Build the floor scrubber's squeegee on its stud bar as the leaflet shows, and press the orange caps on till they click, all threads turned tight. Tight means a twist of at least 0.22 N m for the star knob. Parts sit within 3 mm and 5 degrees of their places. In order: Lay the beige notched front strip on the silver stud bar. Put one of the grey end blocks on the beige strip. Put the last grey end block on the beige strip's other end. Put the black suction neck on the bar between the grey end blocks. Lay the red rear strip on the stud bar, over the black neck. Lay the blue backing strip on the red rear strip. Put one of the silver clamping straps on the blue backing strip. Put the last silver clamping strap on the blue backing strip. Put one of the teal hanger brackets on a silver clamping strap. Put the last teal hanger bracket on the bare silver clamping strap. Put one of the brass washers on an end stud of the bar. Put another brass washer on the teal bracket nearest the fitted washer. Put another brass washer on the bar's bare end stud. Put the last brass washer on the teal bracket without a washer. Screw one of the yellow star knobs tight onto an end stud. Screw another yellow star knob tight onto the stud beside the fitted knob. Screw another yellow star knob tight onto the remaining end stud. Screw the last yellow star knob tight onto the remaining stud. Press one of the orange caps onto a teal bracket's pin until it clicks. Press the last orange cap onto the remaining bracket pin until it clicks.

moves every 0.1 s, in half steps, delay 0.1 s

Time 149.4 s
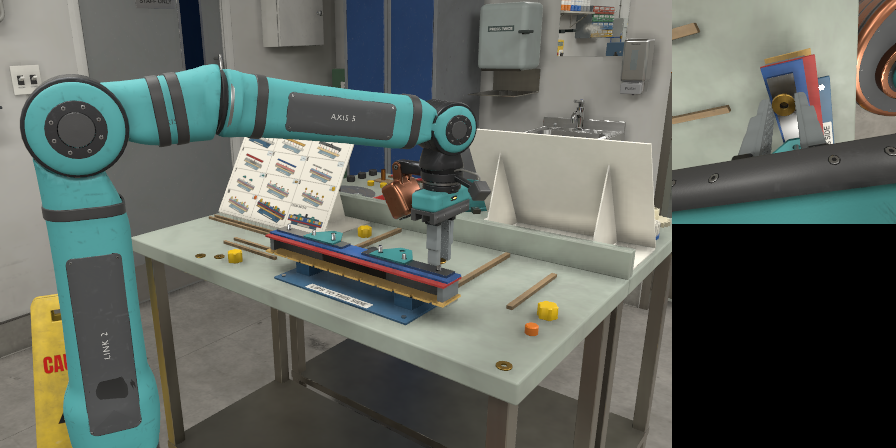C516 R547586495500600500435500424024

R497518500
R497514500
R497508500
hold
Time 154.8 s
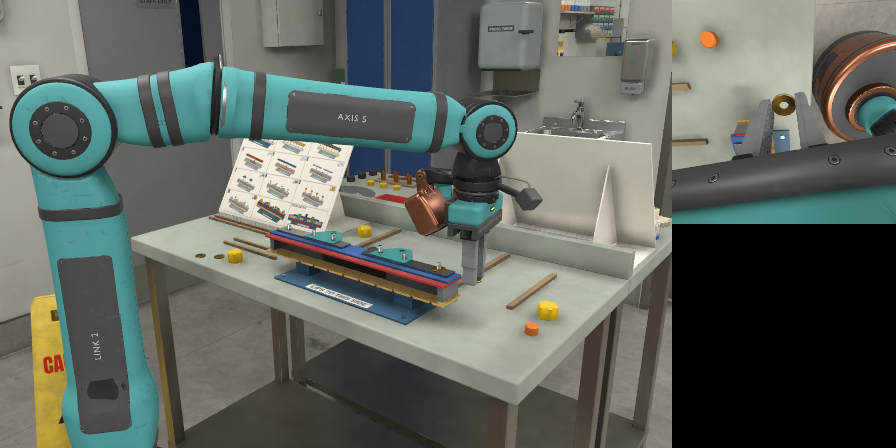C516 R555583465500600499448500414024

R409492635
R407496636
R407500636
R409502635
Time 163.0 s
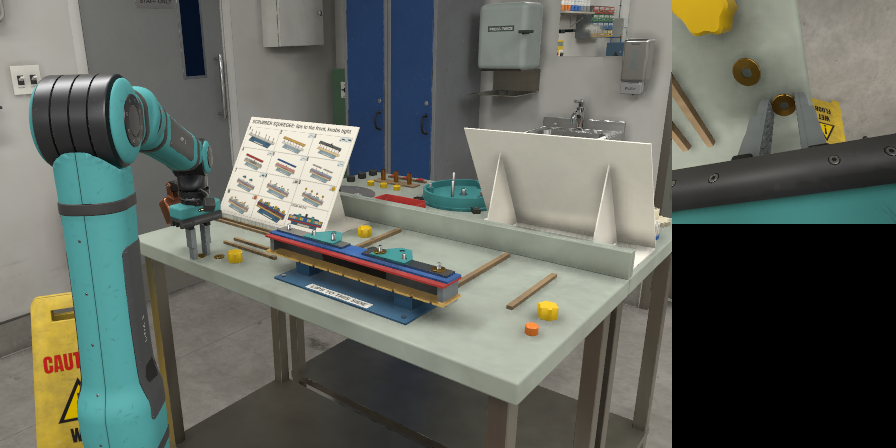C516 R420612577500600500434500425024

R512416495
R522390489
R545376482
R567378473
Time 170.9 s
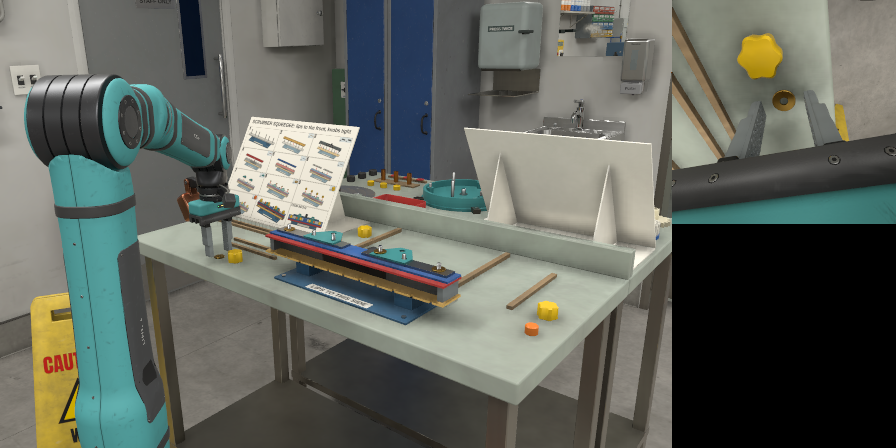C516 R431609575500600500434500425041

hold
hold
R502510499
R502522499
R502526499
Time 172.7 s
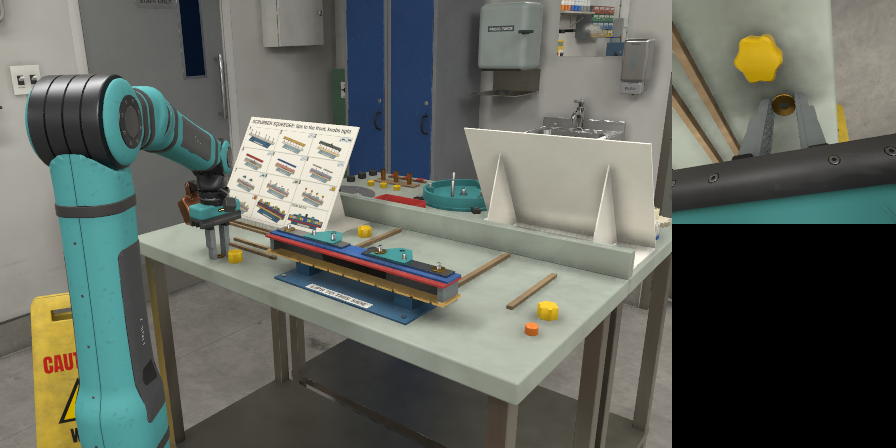C516 R431611575500600500434500425024

R525380483
R549370471
R574376457
R599398440
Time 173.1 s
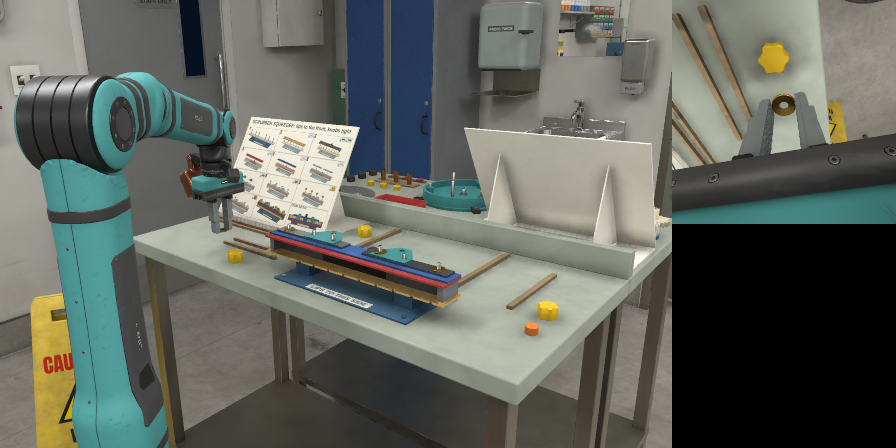C516 R436592572500600501434500425024

R618426429
R632456423
R639478419
R640492418
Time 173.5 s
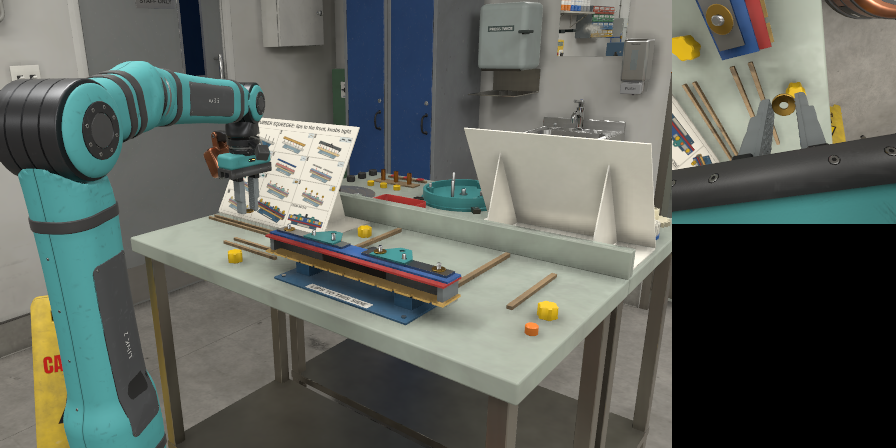C516 R452581563499600501434500424024

R642496416
R642500416
R642502416
R635506420
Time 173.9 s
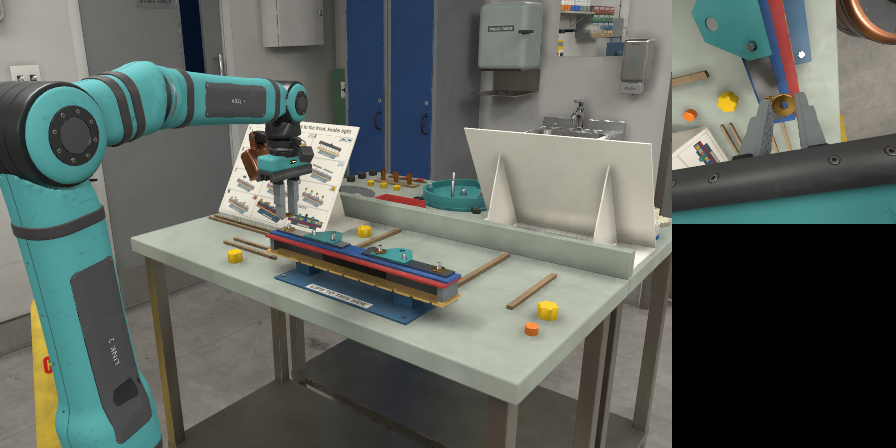C516 R478580548499600501434500425024

R623510428
R595518444
R565522462
R534518478
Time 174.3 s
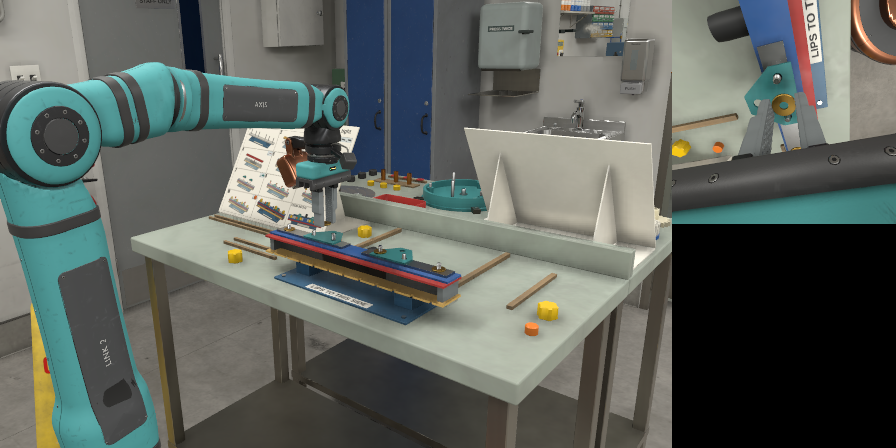C516 R497582538499600501434500425024

hold
hold
hold
hold
hold
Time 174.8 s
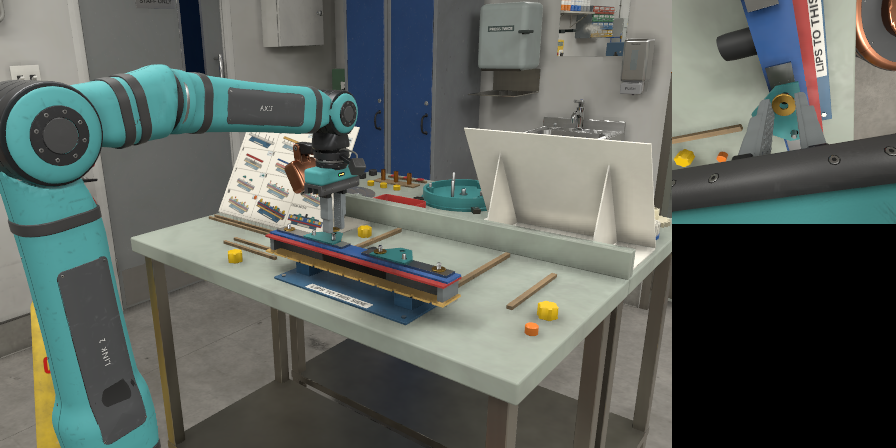C516 R500584536500600500434500425024

hold
R497498500
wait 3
R499504498
R499512498
R499518498
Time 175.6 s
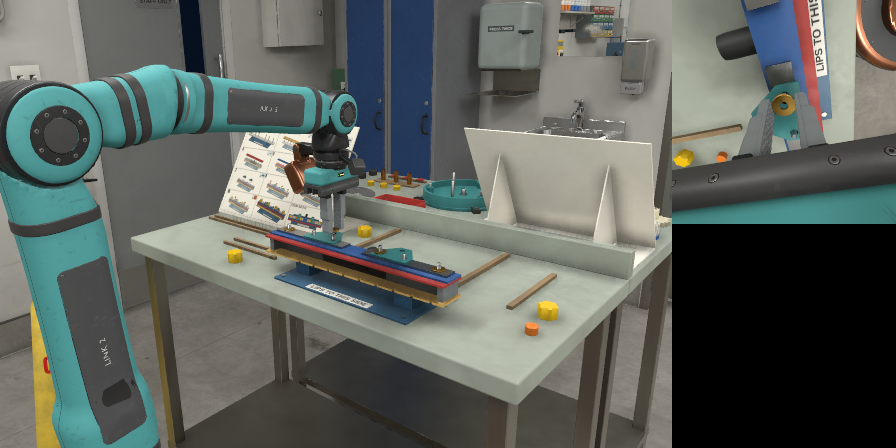C516 R499584536500600500434500425024

R499518498
R497518497
R499518498
hold
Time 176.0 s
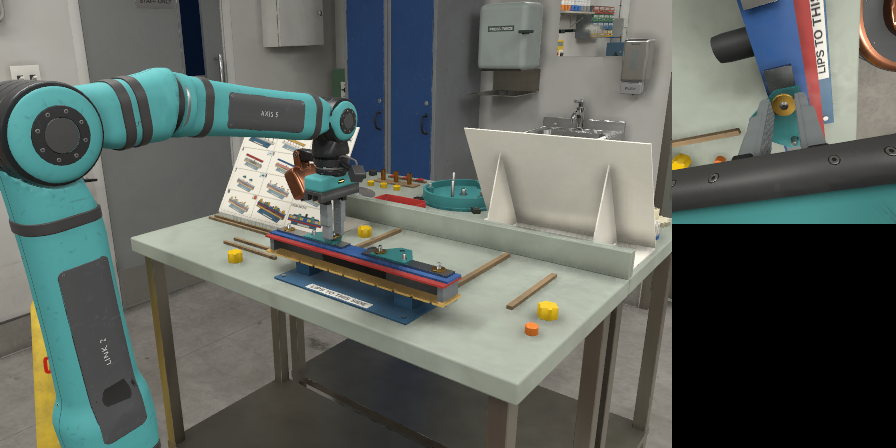C516 R499588536500600500434500425024

R499506498
hold
hold
R499500498500500500510
hold
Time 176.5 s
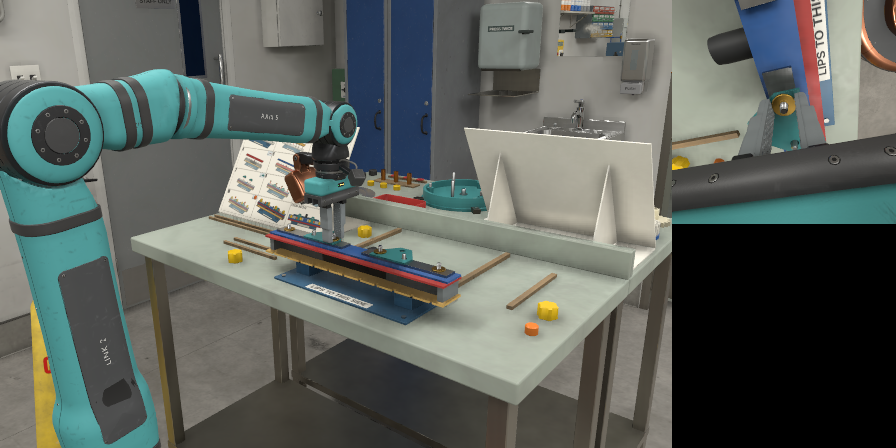C516 R499589536500600500434500425024

hold
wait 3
R490482504500496500500
R475464511500494500518
R444452530500486500500
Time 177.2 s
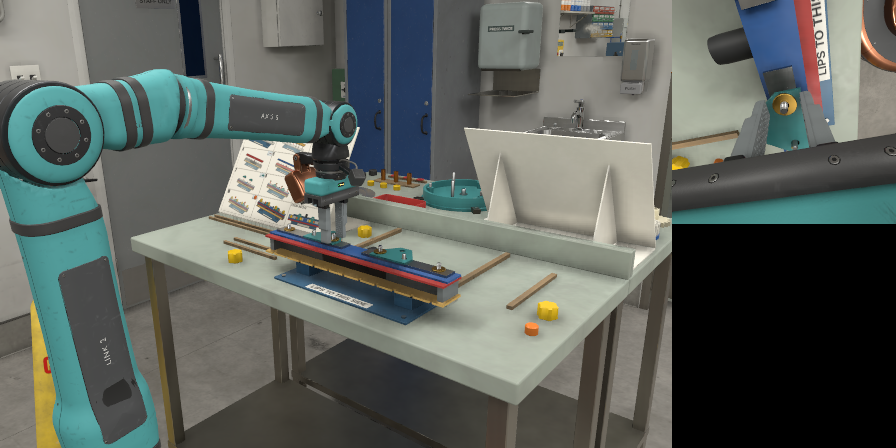C516 R499589536500600500434500425034

R412452545500478500500
R386464562500470500500
R372476570500466500500
R363488573500464500500
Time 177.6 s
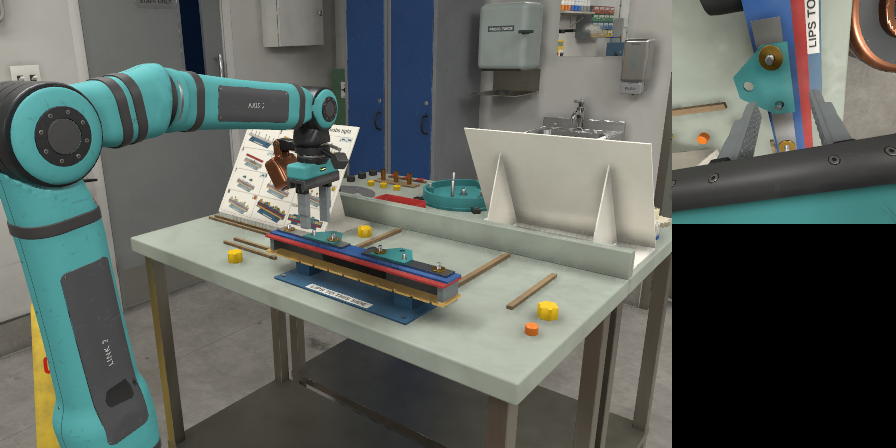C516 R488582542500600500443500418052

R361496575501464502500
R361504575501464502500
R363514574501464502500
R369536570501466502500
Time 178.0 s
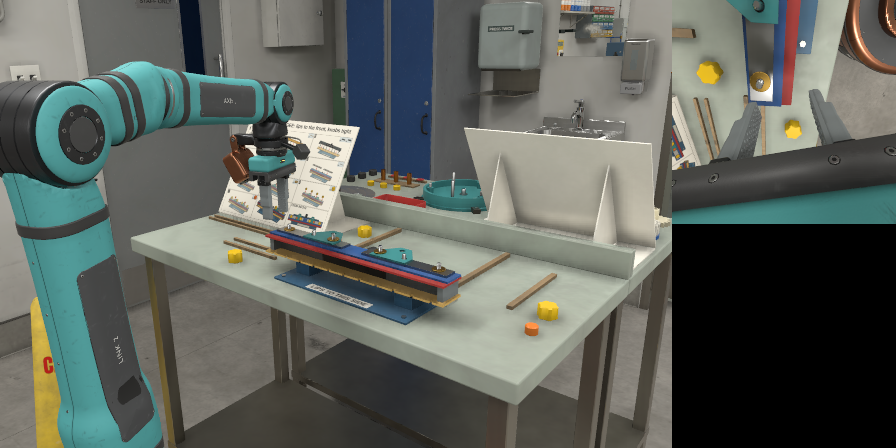C516 R466581555501600500460500408052

R379558564501468502500
R406584549501476502500
R435598534501484502500
R465592516
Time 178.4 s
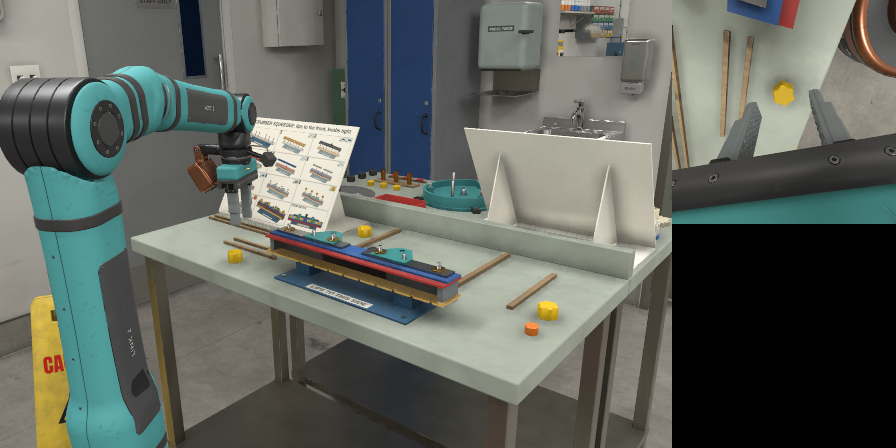C516 R446589566501600499477500403052

R485570505502496502500
R496540499
R500518498
hold
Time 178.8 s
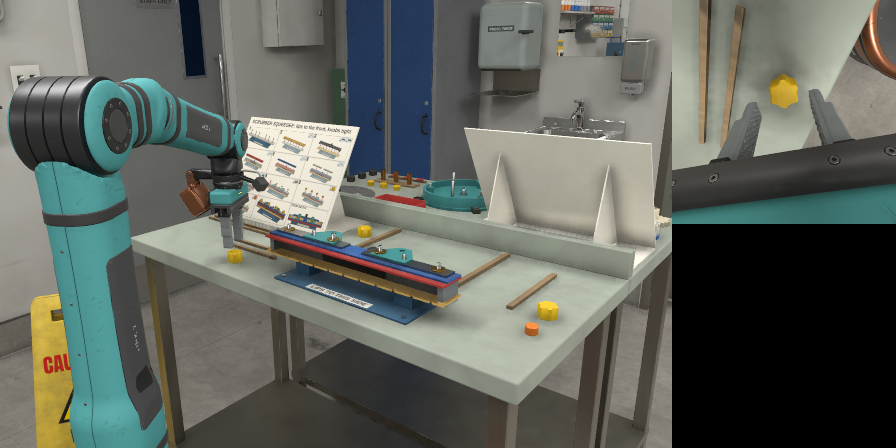C516 R442602568500600500481500402052

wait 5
R502496498
hold
hold
R500512498
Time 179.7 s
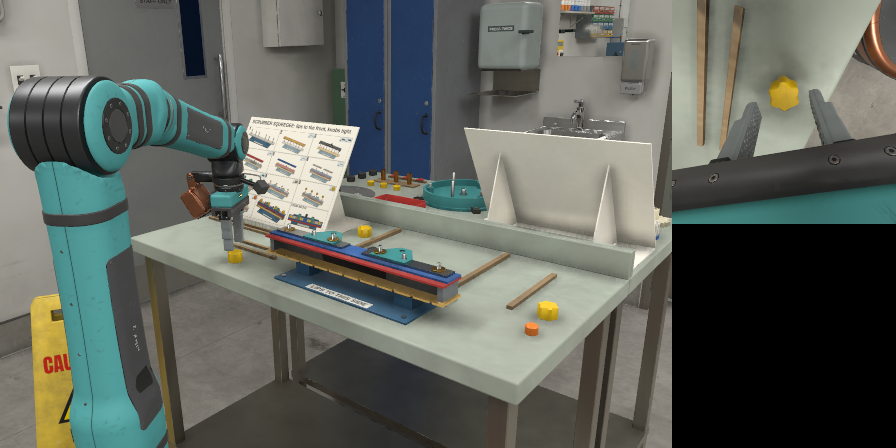C516 R442602568500600500481500402052

R500528498
R500540498
R500542498
R502534498
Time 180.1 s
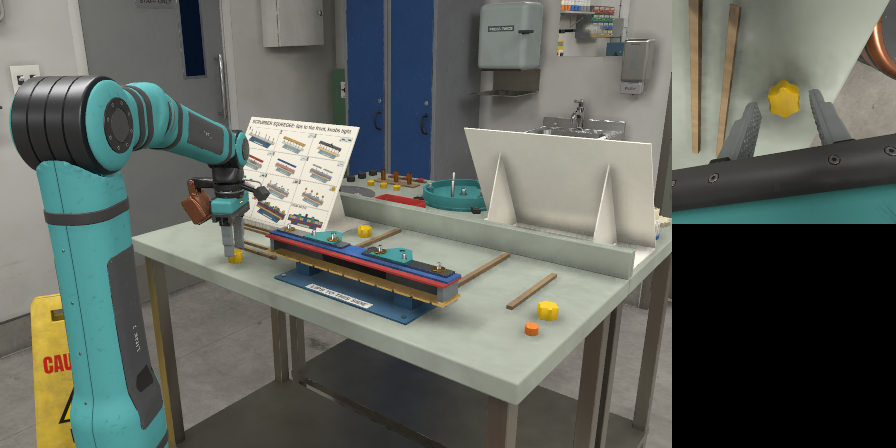C516 R442607568500600500481500402052

R500522498
hold
hold
hold
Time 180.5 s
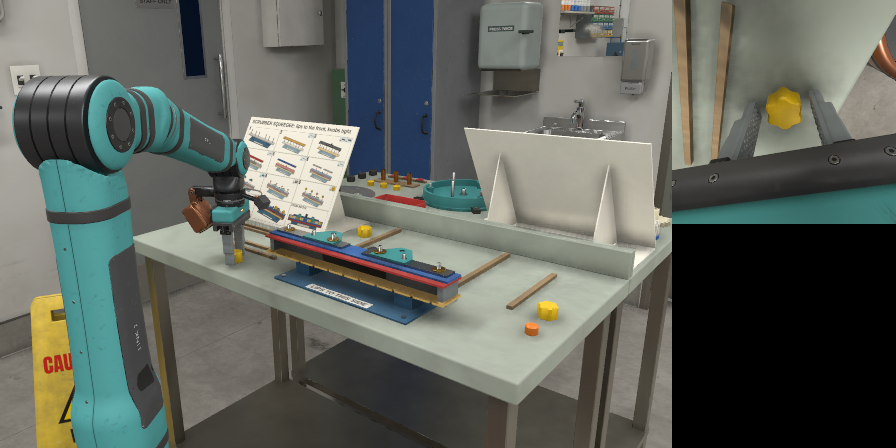C516 R442611568500600500481500402052

R502498498500500500460
R502498498500500500460
R502498498500500500461
R500498498
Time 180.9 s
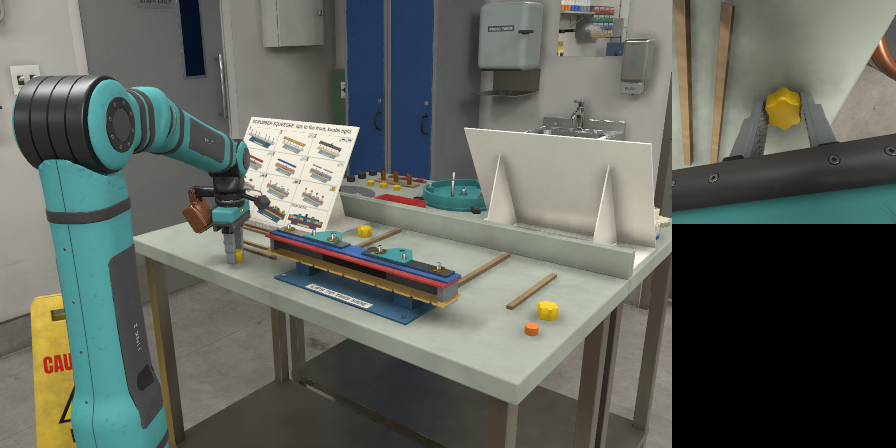C516 R442611568500600500481500402035

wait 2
R500474498
R502448498
R504408497500496500500
R509378494500490500500
R521360492500478500500
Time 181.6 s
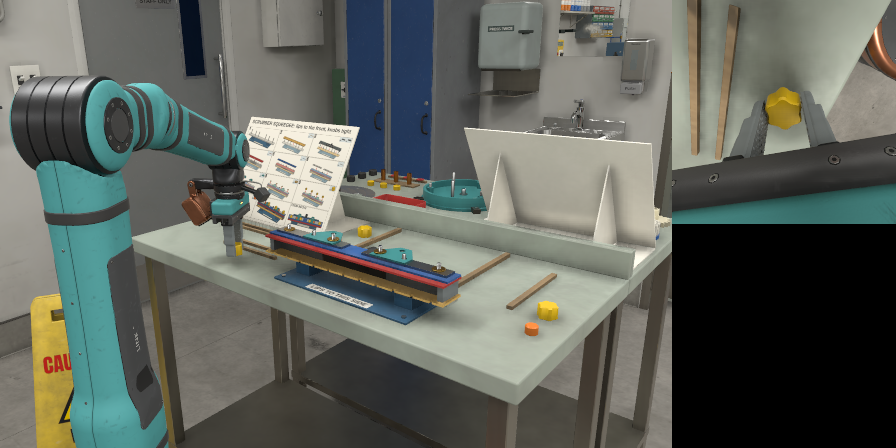C516 R442605568500600500482500402035

R536358486500464500500
R563388477500438500500
R588426468500414500500
R606464464498398500500
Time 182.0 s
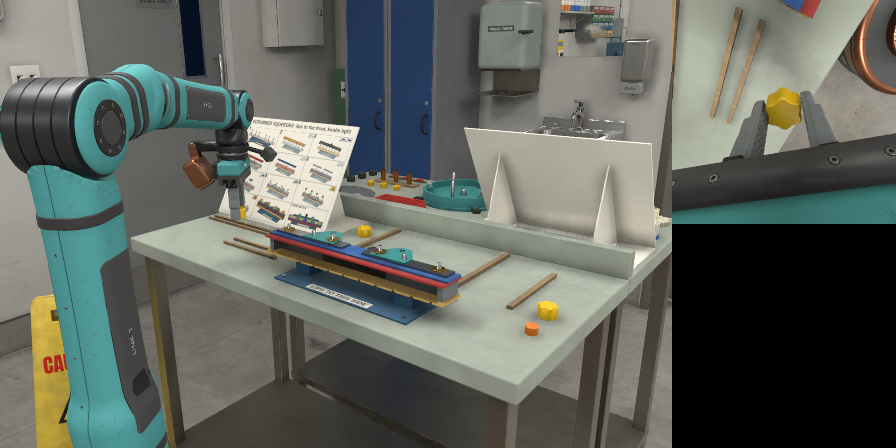C516 R447583566500600500500500400035

R612486462498392500500
R608500462499394498500
R600508464501404498500
R576516471499426497500
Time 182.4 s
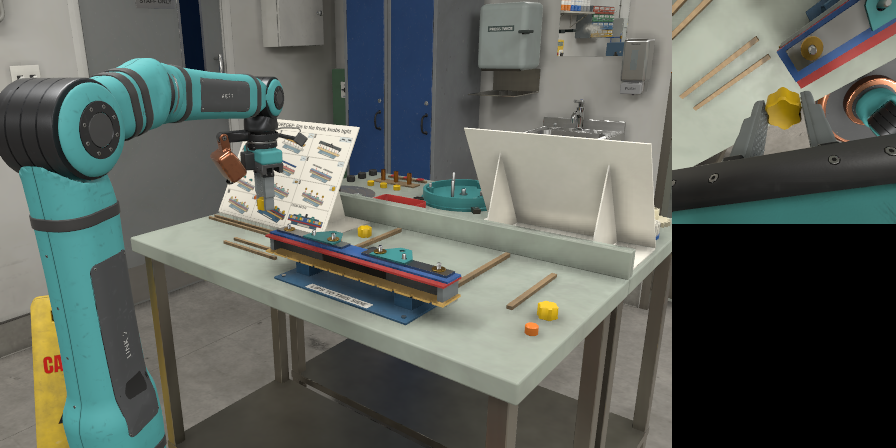C516 R464578561499600500555501416035

R551524481498450499500
R527522491499472499500
hold
hold
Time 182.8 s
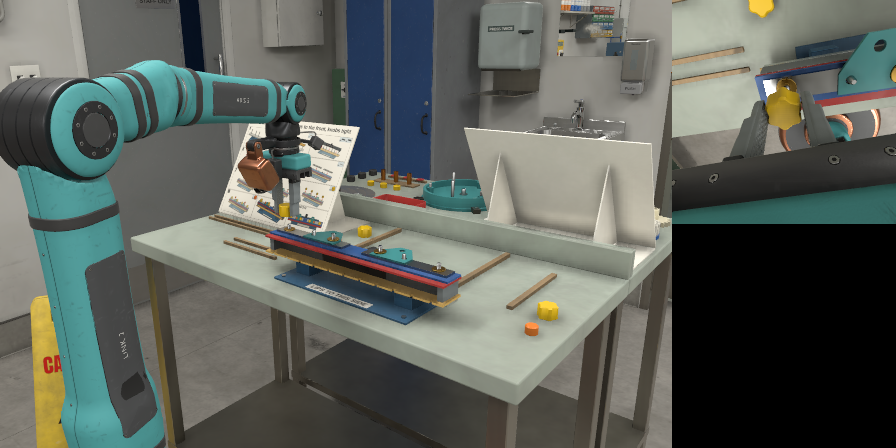C516 R474582557499600500580500440035

R500498497
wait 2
R500506497
R499516498
R499520498
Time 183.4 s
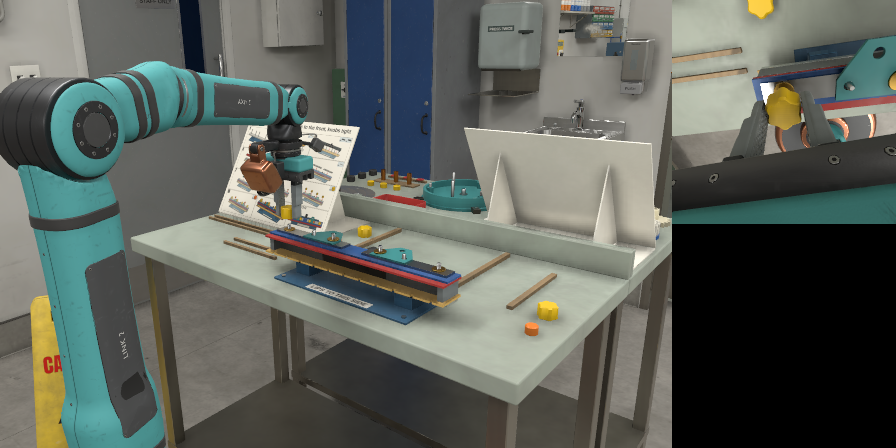C516 R475582557500600500581500442035

R499520498
R499518498
R500516497
hold
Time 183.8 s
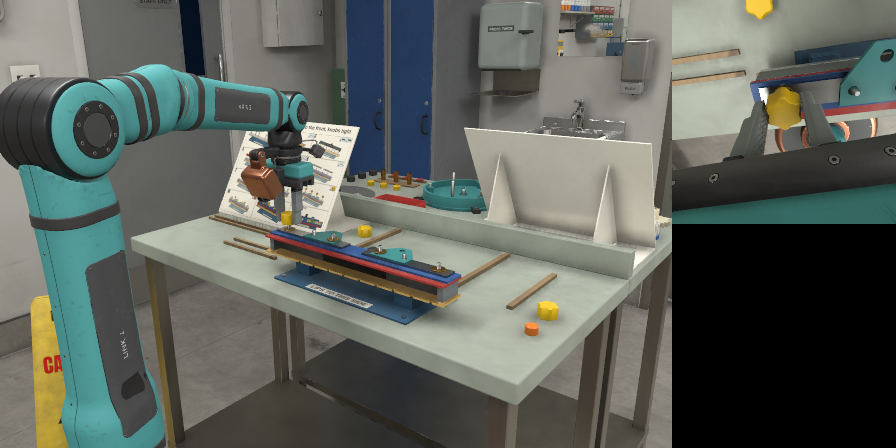C516 R475586557500600500581500442035

hold
R500500497
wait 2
R500500497502546499500
R500500497502594499500
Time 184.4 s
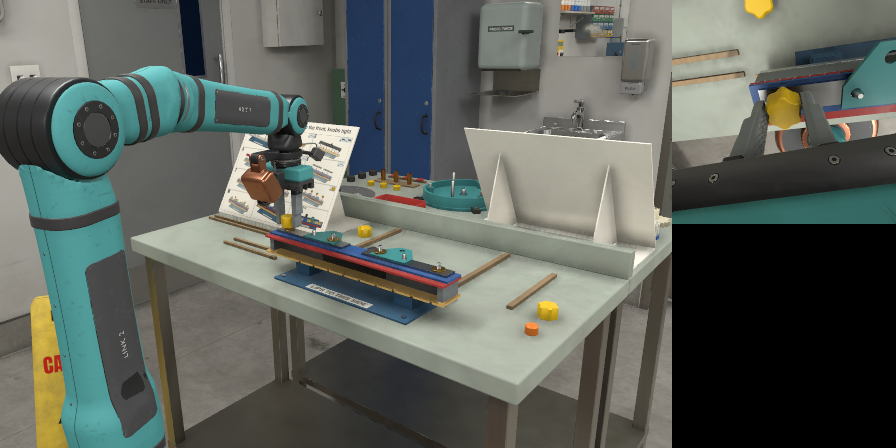C516 R475587557500600500581500442035

R500500497500632500500
R500500497500644500500
R499500497500648500500
R501500498500648500500
